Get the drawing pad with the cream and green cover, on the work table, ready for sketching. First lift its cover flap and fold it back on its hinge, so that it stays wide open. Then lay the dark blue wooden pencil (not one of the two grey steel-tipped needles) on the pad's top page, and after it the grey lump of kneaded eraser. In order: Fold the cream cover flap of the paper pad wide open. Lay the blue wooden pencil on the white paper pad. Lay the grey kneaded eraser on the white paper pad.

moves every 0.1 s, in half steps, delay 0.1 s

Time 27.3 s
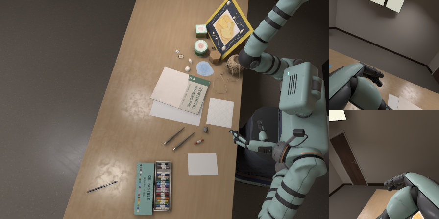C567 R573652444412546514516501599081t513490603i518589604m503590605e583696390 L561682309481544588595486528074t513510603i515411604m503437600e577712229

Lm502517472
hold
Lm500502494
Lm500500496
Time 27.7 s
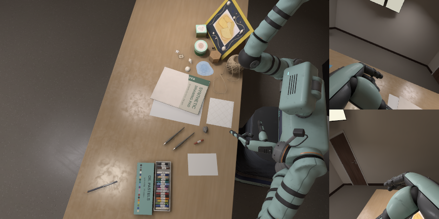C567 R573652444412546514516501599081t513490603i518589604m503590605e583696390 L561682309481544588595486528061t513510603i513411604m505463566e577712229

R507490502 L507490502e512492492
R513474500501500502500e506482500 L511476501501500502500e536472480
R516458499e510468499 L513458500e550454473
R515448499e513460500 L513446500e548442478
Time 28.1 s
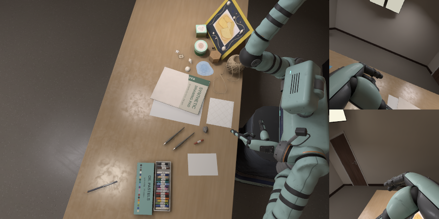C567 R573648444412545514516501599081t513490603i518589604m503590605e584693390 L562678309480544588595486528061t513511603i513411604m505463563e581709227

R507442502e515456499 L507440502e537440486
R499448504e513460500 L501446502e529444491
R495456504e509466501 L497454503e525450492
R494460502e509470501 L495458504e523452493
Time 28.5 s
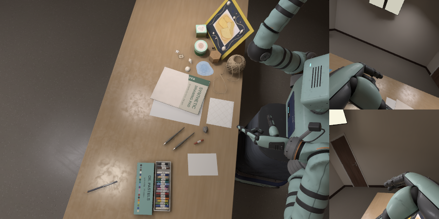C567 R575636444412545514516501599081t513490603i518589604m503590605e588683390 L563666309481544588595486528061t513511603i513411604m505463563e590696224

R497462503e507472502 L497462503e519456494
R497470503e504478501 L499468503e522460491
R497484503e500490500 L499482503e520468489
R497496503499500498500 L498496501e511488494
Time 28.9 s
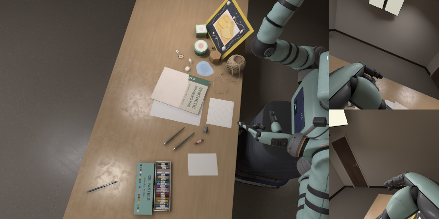C567 R573629444412545514516501599081t513490603i518589604m503590605e589676390 L562659310481544588595486528061t513511603i513411604m505463563e596686222

L498498501499500498500
hold
L501494504
R507496502
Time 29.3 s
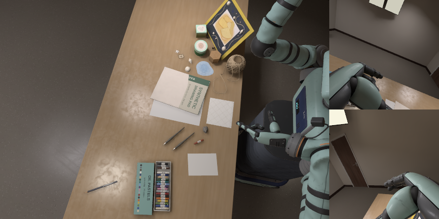C567 R572629444412546514516501599081t513490603i518589604m503590605e589676390 L561660310481544588595485528061t513511603i513411604m505463563e597684221

L507496502
L494500508501502496500
L469514523500506487500
L443532544499510477500e447508532
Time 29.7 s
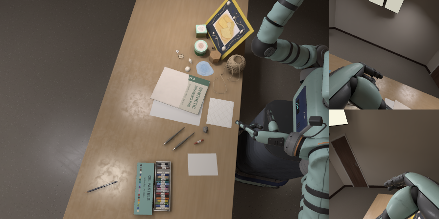C567 R573629444412546514516501599081t513490603i518589604m503590605e589676390 L559660311484545588595483526061t513511603i513411604m505463563e596684222

L422554565498512467500e430510550
L410582590494514462500e415516570
L406618613488516458500e410522586
L414654629481514456500e408528606
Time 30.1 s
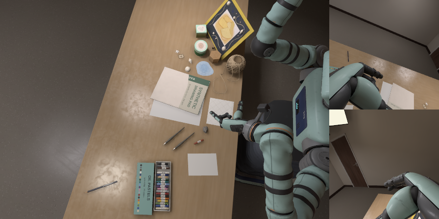C567 R572629444412546514516501599081t513490603i518589604m503590605e589676390 L542676327506549587589459518061t513511603i513411604m505463563e581687232

L430688641472512459500e416528624
L453716639461512464500e428530641
L477732623453512473500e443538649
L497734600449512485500e463536651
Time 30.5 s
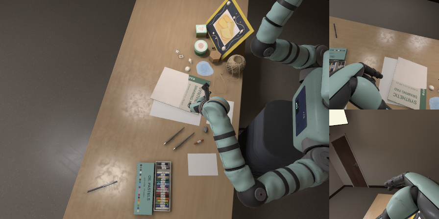C567 R572629444412546514516501599081t513490603i518589604m503590605e589676390 L528721356532563570575437522061t513511603i513411604m505463563e563693259

L509720573448512496500e482536645
L512692544449514506500e497534633
L509658522454514513500e509532619
L505620509461514517500e516528600
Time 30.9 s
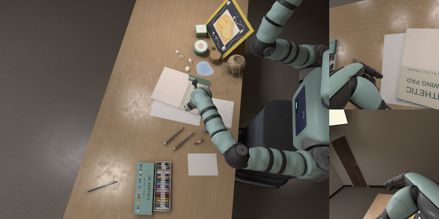C567 R573629444412546514516501599081t513490603i518589604m503590605e589675390 L529768369541583538576446537061t513511603i513411604m505463563e558701290

L501582504470514516500e518522580
L498554501477510514500e515518560
L497528499487506511500
L499508498
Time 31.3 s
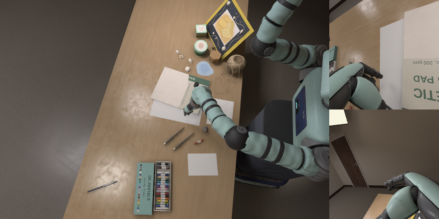C567 R573629444412546514516501599081t513490603i518589604m503590605e589676390 L529785369535592516584462539061t513511603i513411604m505463563e561705307

L501498497499500503500
hold
L504496499
Lt500498501i500502501
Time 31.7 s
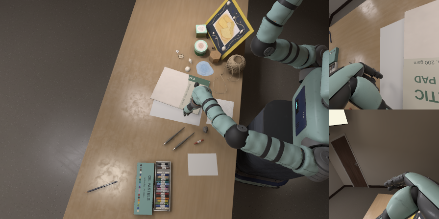C567 R573629444412546514516501599081t513490603i518589604m503590605e589675390 L529786369533593515585464539061t513511603i513411604m505463563e562706309

L503504501t500493501i500507501
L503512501t500490498i499511496
L504516501t500488494i500512492
L505518503i500509489
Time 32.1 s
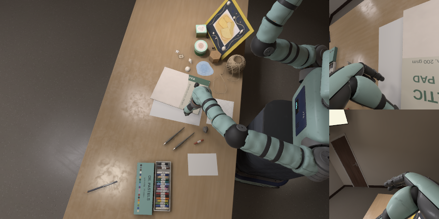C567 R573629444412546514516501599081t513490603i518589604m503590605e589676390 L529788370533593514584464539049t512504603i513422605m505463563e562707309

L503518503i500509488
L503516501t497502492i501510493
L503516501i501510496
L505516503t499501487
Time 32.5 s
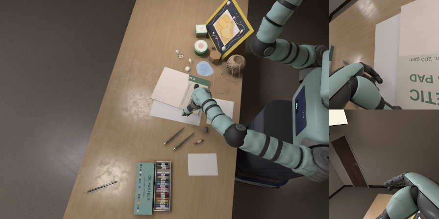C567 R573629444412546514516501599081t513490603i518589604m503590605e589676390 L529793370533593514584464539031t514492601i513434592m505463563e562710311

L505516503t499494492i500505500
L503516501t500489495i500504500
L503516501t501488497
L503516501t501493499
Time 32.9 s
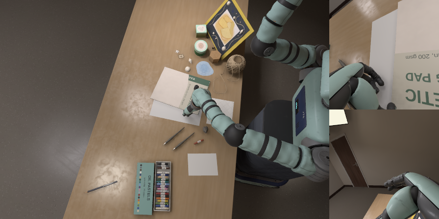C567 R573629444412546514516501599081t513490603i518589604m503590605e589676390 L530797371533593514584464539022t513486591i514441591m505463563e563714312

L503512501t500498499
L504510499
L504508499t500499500
L502508499t501500500i500502500m500500499
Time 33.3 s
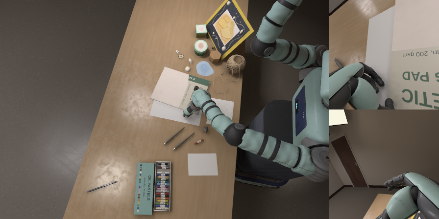C567 R573629444412546514516501599081t513490603i518589604m503590605e589676390 L530800372533593515585464539017t513482590i514442591m505463563e564716313

L502512499t501496499i501505499m500500498
L504514499t500493498i501508498m500500497
L506514500t500493498m500500497
Lt500501501i499496502m500500501
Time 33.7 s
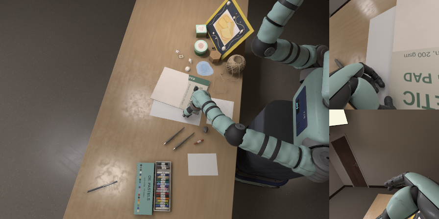C567 R573629444412546514516501599081t513490603i518589604m503590605e589676390 L529801371531594514585465540009t514477589i515447589m505463560e564717314

Lt500503502i498492504
Li498489505
Li498489505
L508506506i498490504m500500501
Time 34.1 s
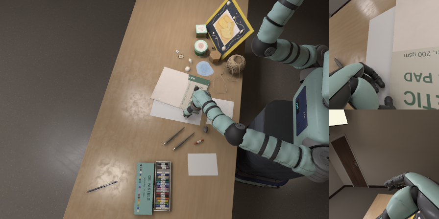C567 R573629444412546514516501599081t513490603i518589604m503590605e589676390 L529801372531594514585466540011t514479591i515446590m505463562e564717314

L512500511501498496500i498490504
L510500511
L509500510i499493503
L509500510i499495503
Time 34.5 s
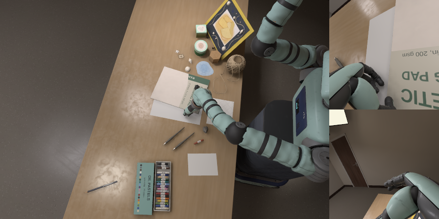C567 R573629444412546514516501599081t513490603i518589604m503590605e589676390 L530800373531594514584465541015t514479591i514440592m505463562e565717315

L509502508
L507502508i499498502
L507502508i500499502
R500498500 L506500506508496498500i500500501
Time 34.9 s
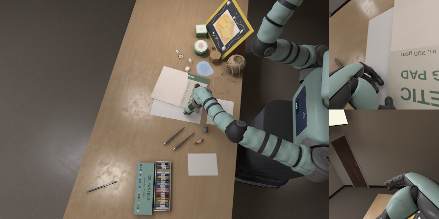C567 R573629444412546514516501599081t513490603i518589604m503590605e589676390 L531800375532594515584465541016t514479591i513438593m505463562e565717317

L506496504513488496500i500501501
L505494503523484493500i500501500
L504490501530482490500i500502500
L502488499534482487500i500502499
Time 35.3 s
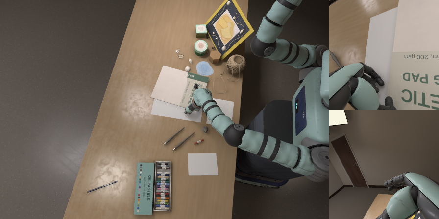C567 R573629445412546514516501599081t513490603i518589604m503590605e589676390 L532799377533590529579457543016t514479591i513439593m505463562e564717313

L501486497536484486500i500502499
L501486497536484486500i500502499
L501488497536484486500i500501499
L501488497535486484500
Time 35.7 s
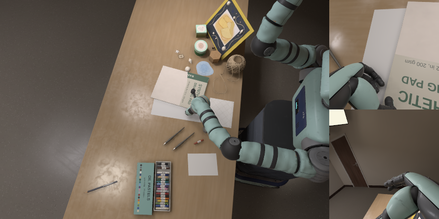C567 R573629444412546514516501599081t513490603i518589604m503590605e589675390 L532796378536575555569439539014t514479591i514441592m505463562e559719300

L499488498535488484500
L499488496535488484500
L501490496534488483500
L501490497534490483500
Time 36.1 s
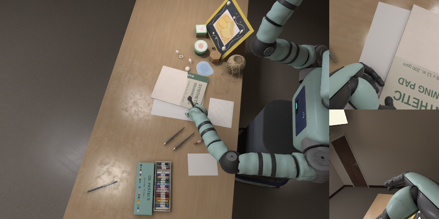C567 R573629444412546514516501599081t513490603i518589604m503590605e589675390 L531793378537554576557422527014t514479591i514442592m505463562e558726289

L503490497534492483500
L503490497534494483500
L502490499534494483500
L502490499534494483500
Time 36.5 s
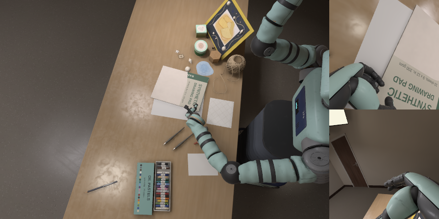C567 R573629444412546514516501599081t513490603i518589604m503590605e589675390 L531791378537528589544411509014t514479591i514442592m505463562e561735280

L502492499534496483500
L502492499536498482500
L502492499536498482500
L501492504533500491500
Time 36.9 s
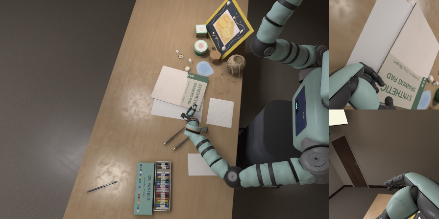C567 R573629444412546514516501599081t513490603i518589604m503590605e589676390 L531789378537498593532406486014t514479591i514442592m505463562e566747276

L501492510528500501500
L494492515521498508500
L489492516516496516500
L482488516509494522500
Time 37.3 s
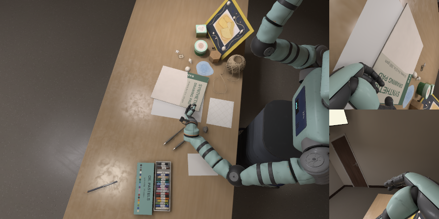C567 R573629444412546514516501599081t513490603i518589604m503590605e589676390 L529787381537482591534411469014t514479591i514442592m505463562e570756279

L479484513506494525500
L477478512503494528500
L475472514502494531500
L486478509500496521500
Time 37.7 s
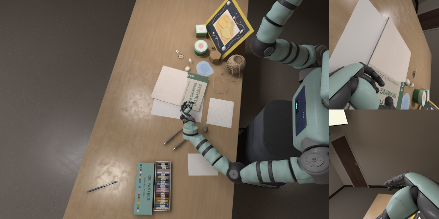C567 R573629444412546514516501599081t513490603i518589604m503590605e589676390 L524784384536486592552421467014t514479591i514442592m505463562e571757282

hold
L502496499501500502500
L502498499
hold
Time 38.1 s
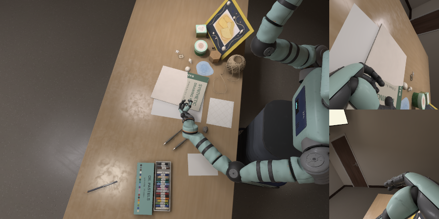C567 R573629444412546514516501599081t513490603i518589604m503590605e589676390 L523782385537488592558425467014t514479591i514442592m505463562e571756283

L504496499498500501500
L507500496480502504500
L510504491463506510500
L511502488455506510500
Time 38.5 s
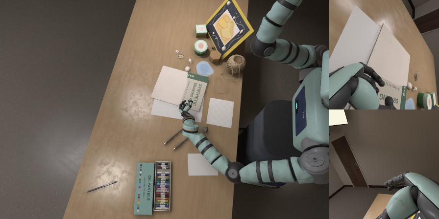C567 R573629444412546514516501599081t513490603i518589604m503590605e589676390 L523783384538498593559424474014t514479591i514442592m505463562e569754282

L511504488453506511500
L511504490453508511500
L511504490451508512500
L513504489452508514500
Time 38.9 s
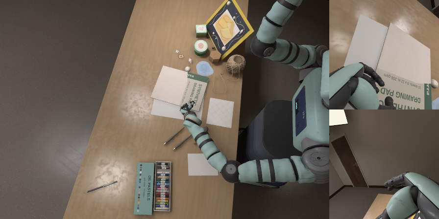C567 R573629444412546514516501599081t513490603i518589604m503590605e589676390 L525786382541532585565424497014t514479591i514442592m505463562e561738281

L514504491454508513500
L512506492453506511500
L513506494451506512500
L515506493451508512500
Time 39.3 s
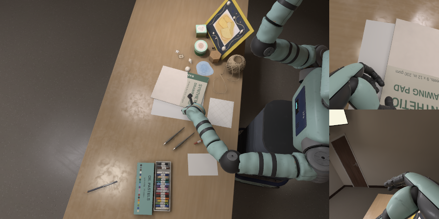C567 R573629444412546514516501599081t513490603i518589604m503590605e589676390 L527789379540563566572433520014t514479591i514442592m505463562e558724289

L515506493451508512500
L515508495451506512500
L515508495453506511500
L516508497457508510500
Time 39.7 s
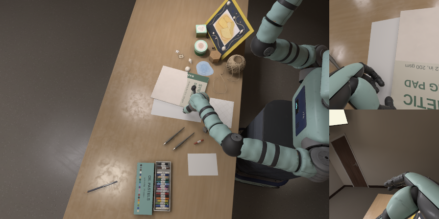C567 R573629444412546514516501599081t513490603i518589604m503590605e589676390 L529792376536585537578451538014t514479591i514442592m505463562e560715303

L514510498463506508500
L511512501477504506500
L509512501
L507512502
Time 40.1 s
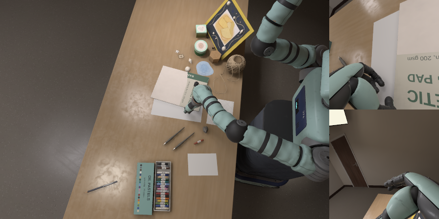C567 R573629445412546514516501599081t513490603i518589604m503590605e589676390 L531796375532593516582464544014t514479591i514442592m505463562e565714316

L504512501
L504514501
L505512503
L504506501
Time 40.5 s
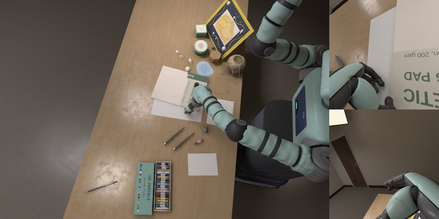C567 R573629444412546514516501599081t513490603i518589604m503590605e589676390 L531799376533593516582464544014t514479591i514442592m505463562e566716318

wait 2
L501496497
hold
L505500503
L507502508
